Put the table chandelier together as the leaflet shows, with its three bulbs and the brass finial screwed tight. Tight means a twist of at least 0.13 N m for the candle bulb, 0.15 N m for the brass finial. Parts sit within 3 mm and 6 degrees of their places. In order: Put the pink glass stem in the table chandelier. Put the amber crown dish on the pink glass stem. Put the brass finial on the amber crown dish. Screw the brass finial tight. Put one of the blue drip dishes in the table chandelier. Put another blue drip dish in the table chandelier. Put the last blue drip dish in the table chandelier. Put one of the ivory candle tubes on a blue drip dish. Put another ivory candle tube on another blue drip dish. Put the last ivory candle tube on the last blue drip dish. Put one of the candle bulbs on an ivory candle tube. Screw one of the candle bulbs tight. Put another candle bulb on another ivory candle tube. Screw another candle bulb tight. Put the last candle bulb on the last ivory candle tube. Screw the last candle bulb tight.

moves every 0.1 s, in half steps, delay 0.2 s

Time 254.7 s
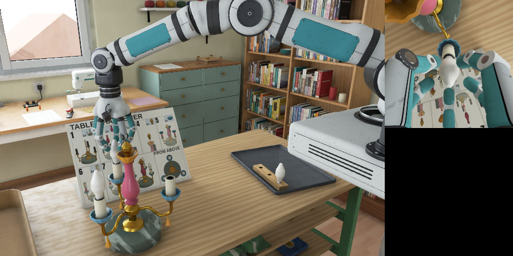C519 R439592473499600500433499574047t500468647i529491647m518525646r482526647l470490646e535500449

R596478527500472500500
R601500528500466500500
R601516528501462497500
R600522529501462497500
R600524529500462500500
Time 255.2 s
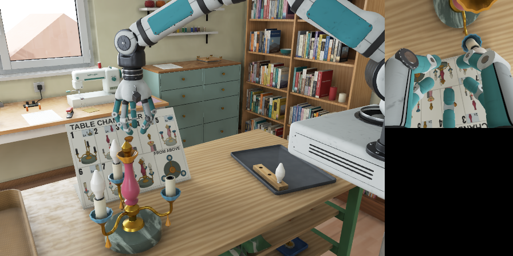C519 R457582479499600500420499560047t500468647i529491647m518525646r482526647l470490646e547479450

R600524529500462500500
R601526528502462499500
R600526529502462499500
R598526527499462498500
R598526527499464498500
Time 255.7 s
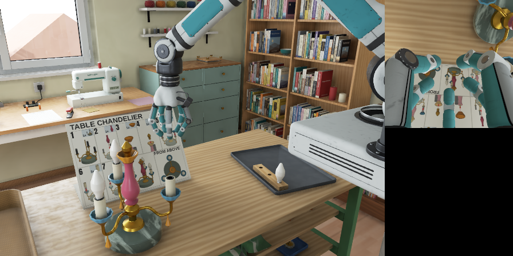C519 R483590487499600500404499528047t500468647i529491647m518525646r482526647l470490646e560468452

R600526529502464499500
R600526529502462499500
R600526529502462499500
R600526529500462500500
R598526527500462500500
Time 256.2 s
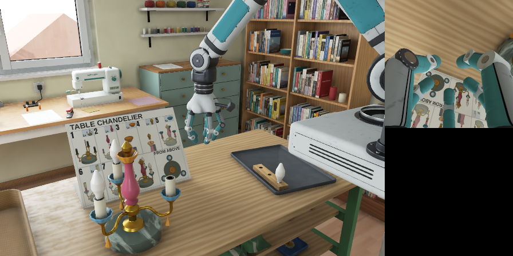C519 R509597495499600500400499494047t500468647i529491647m518525646r482526647l470490646e570462456

R598526527502462499500
R598526527502462499500
R600526529502462499500
R600526529502462499500
R600528529501462497500
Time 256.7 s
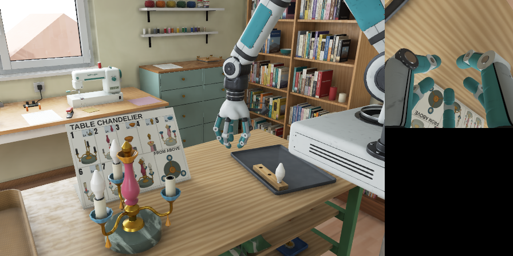C519 R535605502499600500408499460047t500468647i529491647m518525646r482526647l470490646e579459461

R598528527501462497500
R597530529502462499500
R597534529500462500500
R593538526500462500500
R581538523502462499500
